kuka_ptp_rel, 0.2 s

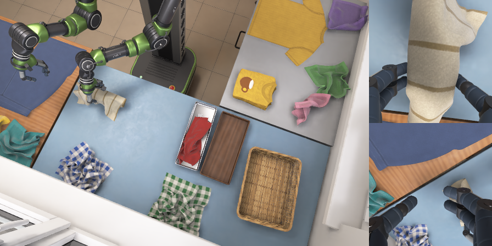R joints 10 16 116 -11 -88 -165, 580 -332 232, 9 0 -100, -88 47 -8, 39, tips 0 -29 146, 12 27 147, -12 27 147. L joints -41 20 84 -28 -75 -135, 534 -111 83, 0 0 -100, 100 7 0, 61, tips 0 40 146, 12 -37 147, -12 -39 147. Torso joints 627. Base. Camera 786 463 1268, -22 -7 -97, -35 94 1

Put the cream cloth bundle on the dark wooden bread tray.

R: GRIP(39.1)
L: PTP_REL {A1 1.17, A2 -1.05, A3 3.33, A4 -0.08, A5 -2.43, A6 -0.27}
L: GRIP(46.5)
